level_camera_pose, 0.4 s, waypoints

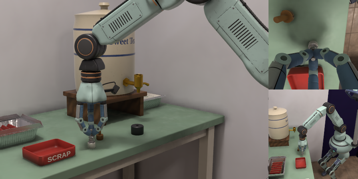R -126 326 1053, -1 100 0, 18 0 -98, 2, tips 0 -8 146, 7 4 146, -9 5 146. Base. Camera 1202, 0 19 98, 100 0 0
R468581513499600500518500402002t500500500i500500500m500500500 B500500500

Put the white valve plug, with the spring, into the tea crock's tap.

R468579513499600500518500402018t500519487i475486480m526485479
